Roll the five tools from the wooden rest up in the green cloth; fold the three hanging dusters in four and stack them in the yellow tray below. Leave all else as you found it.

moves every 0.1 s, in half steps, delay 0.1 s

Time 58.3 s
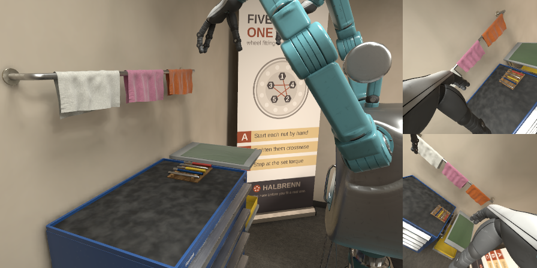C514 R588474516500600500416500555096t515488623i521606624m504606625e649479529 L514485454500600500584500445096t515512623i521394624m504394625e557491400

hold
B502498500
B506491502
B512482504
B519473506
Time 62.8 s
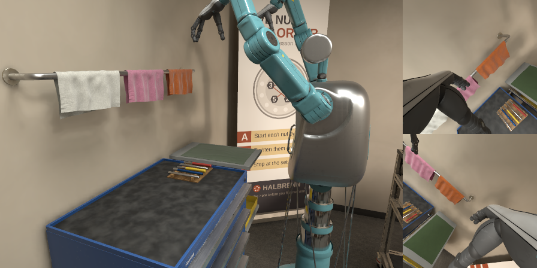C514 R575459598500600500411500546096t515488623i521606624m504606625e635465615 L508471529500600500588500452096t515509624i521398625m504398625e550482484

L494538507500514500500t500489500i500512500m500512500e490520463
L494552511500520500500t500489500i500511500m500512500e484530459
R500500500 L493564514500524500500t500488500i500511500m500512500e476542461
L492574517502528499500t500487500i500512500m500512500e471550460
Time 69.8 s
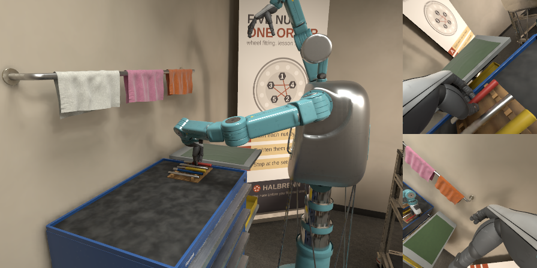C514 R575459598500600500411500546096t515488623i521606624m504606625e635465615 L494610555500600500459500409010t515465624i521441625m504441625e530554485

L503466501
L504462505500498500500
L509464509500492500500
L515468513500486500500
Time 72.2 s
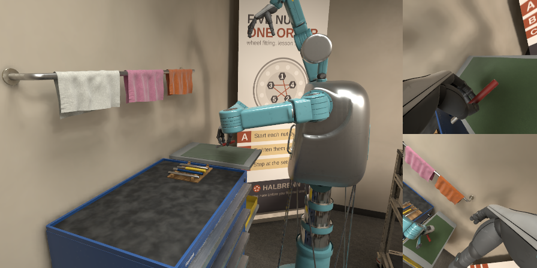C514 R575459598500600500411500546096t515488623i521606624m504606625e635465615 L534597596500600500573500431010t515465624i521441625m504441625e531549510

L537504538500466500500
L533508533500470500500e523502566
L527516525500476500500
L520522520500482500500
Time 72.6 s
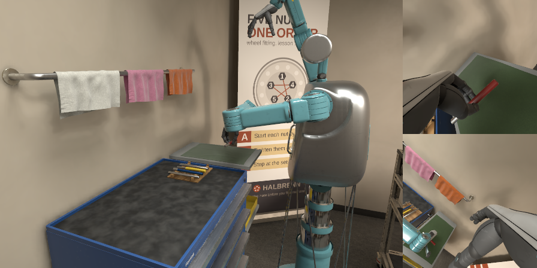C514 R575459598500600500411500546096t515488623i521606624m504606625e635465615 L541599603500600500587500451010t515465624i521441625m504441625e535551524

L515530513500488500500
L509534509501492502500
L504538505
L503536501t500482494i500512496
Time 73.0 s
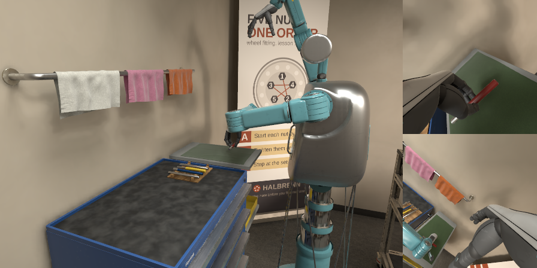C514 R575459598500600500411500546096t515488623i521606624m504606625e635465615 L544605606500600500591500458010t515465624i521441625m504441625e538555527

L500530500
L500524500
L500518500
L500510500
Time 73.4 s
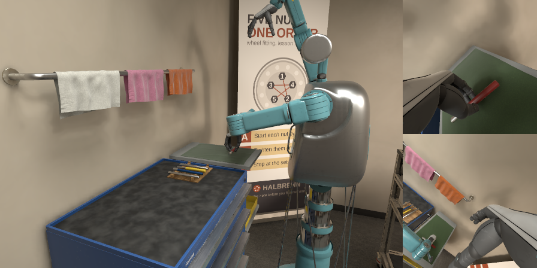C514 R575459598500600500411500546096t515488623i521606624m504606625e635465615 L544611606500600500591500458010t514466624i522442625m504440625e539558527

hold
hold
L500500500
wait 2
L500502500
L500504500
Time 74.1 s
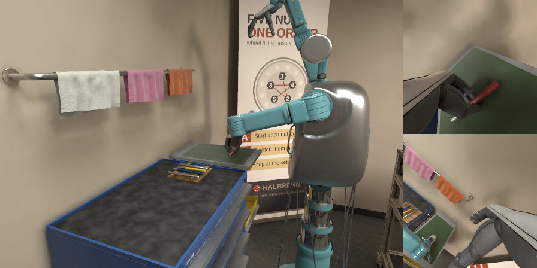C514 R575459598500600500411500546096t515488623i521606624m504606625e635465615 L544612606500600500591501458010t514466624i522442625m504440625e539559527

L500506500
L500506500
L500504500
L500504500t502482494
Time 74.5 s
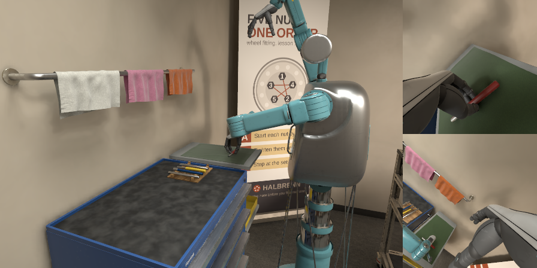C514 R575459598500600500411500546096t515488623i521606624m504606625e635465615 L544614606499600500591501458010t514466624i522442625m504440625e540559527

hold
L500502500
L500502500
L500504500
hold
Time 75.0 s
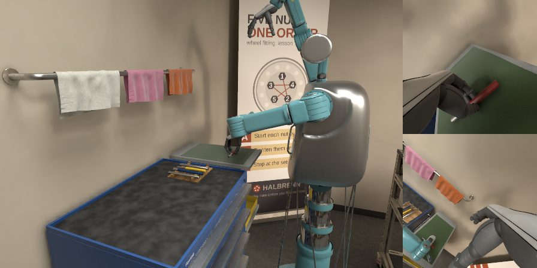C514 R575459597500600500411500546096t515488623i521606624m504606625e635465615 L544614606499600501591501458010t515466624i522442625m504440625e540560527

L500500500
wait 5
Lt502482494
Lt502487495i499507497m501504498
Lt501497499i499500500m500499500
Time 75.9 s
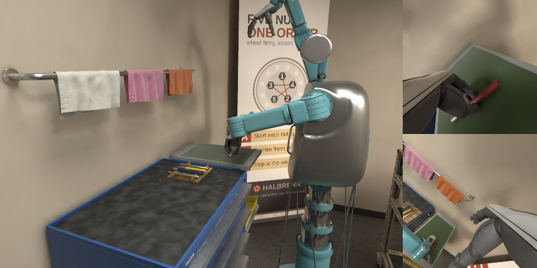C514 R575459598500600500411500546096t515488623i521606624m504606625e635465615 L544614606500600500591501458010t515466624i522442625m504440625e540560527

Lt500504500i499495500m500496500
L499500498t500505500i500494500m500495500
Lt500505500i500494500
Lt500505500i500497500
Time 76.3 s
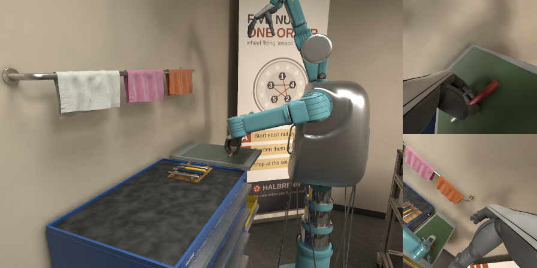C514 R575459598500600500411500546096t515488623i521606624m504606625e635465615 L544614606500600500591501458018t515469624i521437625m504436625e540560527

Lt500502500
Li500501500m500501500
Lt500499500i500499500m500499500
Lt501495500i500502500m500501500
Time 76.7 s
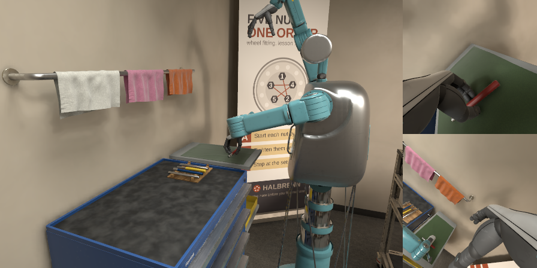C514 R575459598500600500411500546096t515488623i521606624m504606625e635465615 L544614606500600500591501458022t515472624i521435625m504435625e540560527

Lt501491498i500504499m500502499
Lt501491498i500505499
Lm500503499
Lt499506502i500498501m500499501
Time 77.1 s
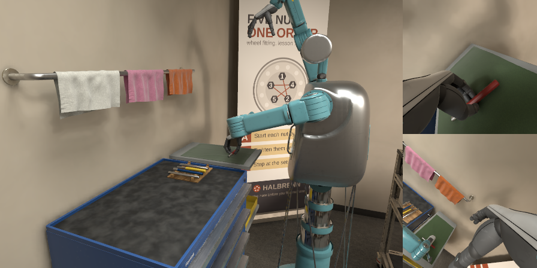C514 R575459598500600500411500546096t515488623i521606624m504606625e635465615 L544614606500600500591501458013t516465623i521438625m504437624e540560527

L500496500t499508502i500497501
L500494500t499508502i500497501
Lt500503500i500499500
Lt501500500
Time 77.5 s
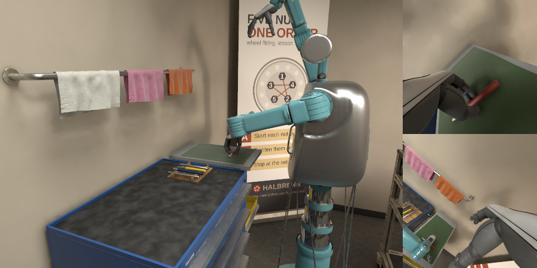C514 R575459598500600500411500546096t515488623i521606624m504606625e635465615 L544613606500600500591501458022t515472625i521435626m504436625e540559527

hold
L500498500t500499500
L500494500
L500488500
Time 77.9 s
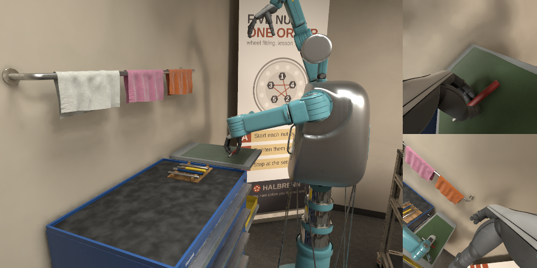C514 R575459598500600500411500546096t515488623i521606624m504606625e635465615 L544613606500600500591501458021t515471625i521436625m504436625e539559527

L500482500
L500474500
L500468500
L498464501
